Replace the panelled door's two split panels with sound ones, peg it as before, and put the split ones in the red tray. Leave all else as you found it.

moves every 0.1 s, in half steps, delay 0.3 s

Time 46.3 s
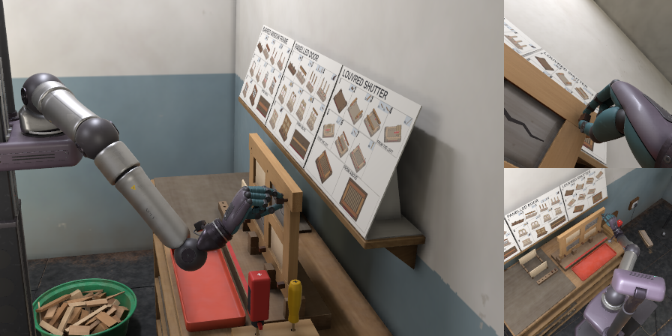C521 R515637569597502522500400507001t515536624i516559625m506544568r490540560l479539554e408604582

R421522565495496522500m500500497r499501499l500501499
R435530597493496532500e468404487
R456532621492498541500
R471534632491500545500m500501499r500501499l500501499
R477534637489500546500
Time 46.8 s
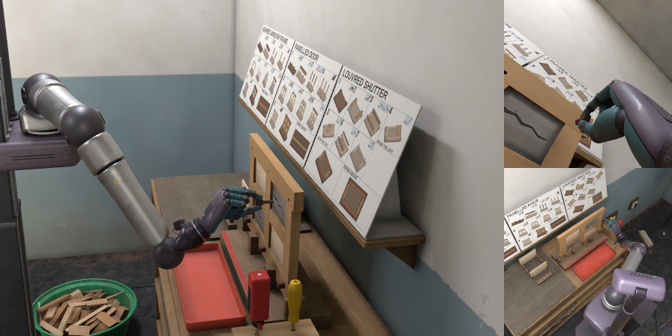C521 R502640574597510523508401509001t515536624i516559625m506544563r490541557l479540552e401590577

R480536637489500546500
R479536636489500546500
R480536637492498546500
R480536637492498546500e529438546
R482536636491500545500
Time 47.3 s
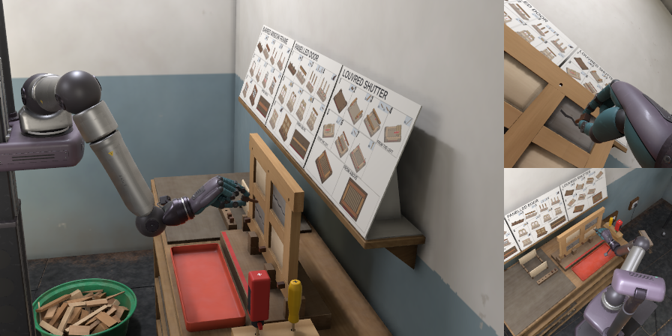C521 R496648601589541520538409515001t515536624i516559625m506545562r490542556l478541551e404572583

R482538636491500545500
R482538636491500545500
R482540636492500543500
R482542636491500542500
R482544636492500541500
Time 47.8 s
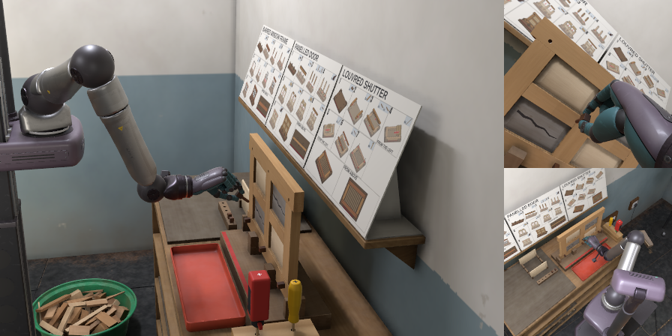C521 R491659632569570517568429520001t515536624i516559625m506545562r490542556l478541551e411561594

R481544635492502541500
R482546633492502541500
R482546633492502541500e555488614
R482546633492502541500
R482548633494502539500
